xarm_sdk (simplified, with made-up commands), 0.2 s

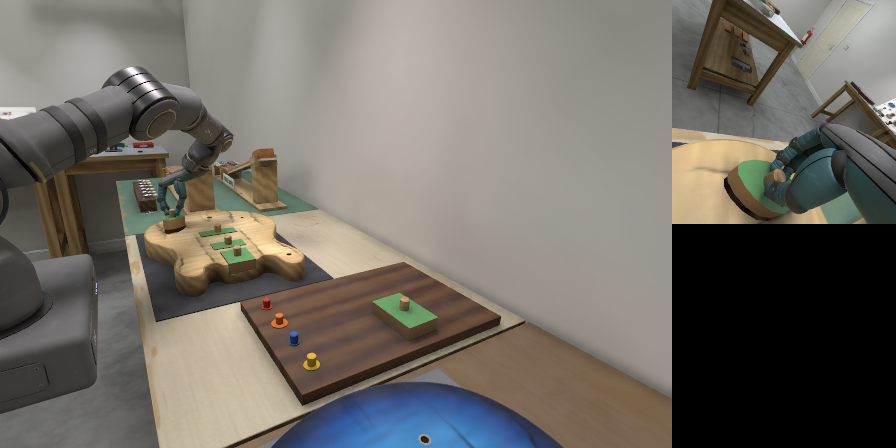R 344 404 92, -11 -7 -99, -74 67 3, 9, tips 13 29 104, 20 51 105, 5 50 104. Base. Camera 230 -580 368, 48 82 -32, 86 -50 2
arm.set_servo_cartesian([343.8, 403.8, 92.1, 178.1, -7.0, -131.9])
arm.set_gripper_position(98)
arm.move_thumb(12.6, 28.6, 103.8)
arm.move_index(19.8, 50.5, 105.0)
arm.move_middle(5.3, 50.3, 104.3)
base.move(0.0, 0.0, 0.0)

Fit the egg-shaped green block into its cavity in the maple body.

arm.set_servo_cartesian([344.2, 403.8, 86.9, 178.1, -6.9, -132.0])
arm.set_gripper_position(0)
arm.move_thumb(13.6, 36.5, 101.3)
arm.move_index(19.0, 45.8, 103.1)
arm.move_middle(5.1, 47.0, 103.0)
base.move(0.1, 0.0, 0.0)
